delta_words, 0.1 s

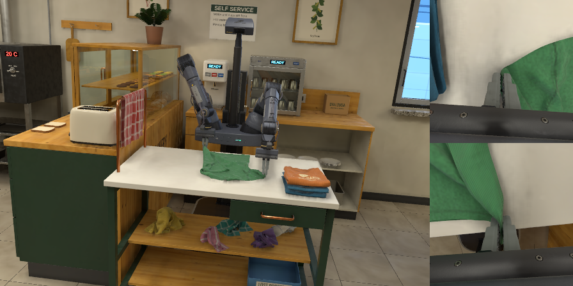R -23 644 2212, 0 100 0, -99 0 14, 5. L 291 637 1807, -3 98 -20, -99 0 15, 4. Base. Camera 1452, 2 27 96, 100 -6 0

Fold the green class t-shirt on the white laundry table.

R down 1 open 2 L right 1 down 4 near 1 tipaway 0 open 2 B500500500
